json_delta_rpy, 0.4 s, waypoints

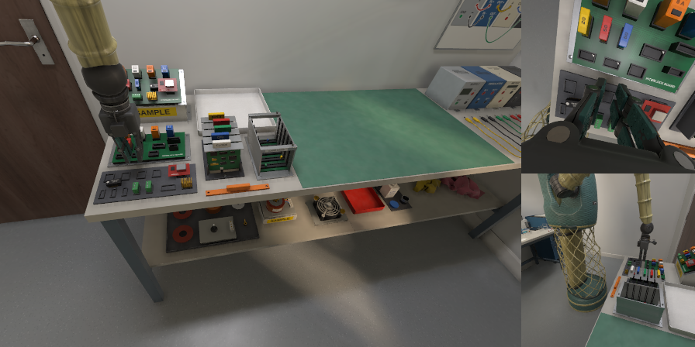R 691 -137 74, 1 0 -100, 13 -99 0, 20. Base. Camera 112 -412 580, 69 -13 -71, -9 -99 9

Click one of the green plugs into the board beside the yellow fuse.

{"arm": {"position": {"x": -89.8, "y": -14.2, "z": -17.1}, "rotation": {"roll": -0.4, "pitch": 0.6, "yaw": 0.0}}, "base": {"forward": 0.1, "left": 0.0, "turn_left": 0.0}}
